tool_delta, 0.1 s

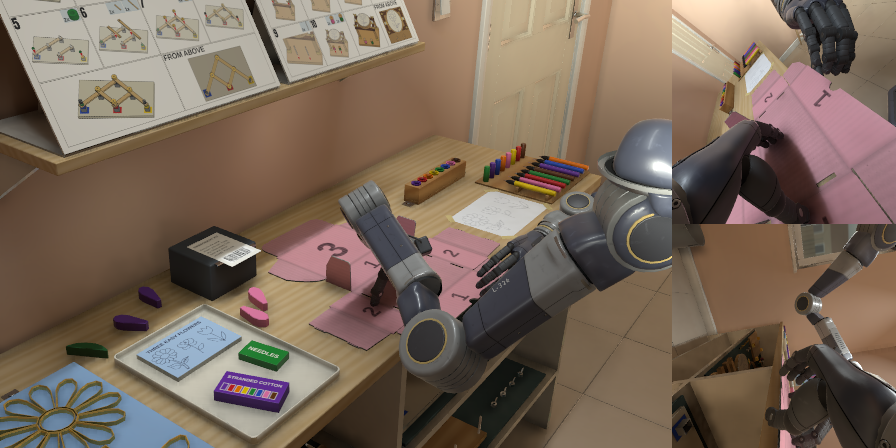R 296 716 1181, -75 66 -6, -24 -36 -90, 49, tips 17 16 125, 21 79 125, 4 79 125, -12 80 122, -28 82 109. L 118 712 1192, -10 99 9, -61 1 -79, 96, tips 15 9 123, 22 -106 124, 3 -107 125, -12 -106 122, -28 -104 102. Base. Camera 727, 1 44 90, 100 -2 0

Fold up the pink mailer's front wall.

R479500490497505503502t498498500i500500500m500500500r500500500l500500500 L503500517493503501500t501498501i500500500m500496501r500500500l500500500 B500500500
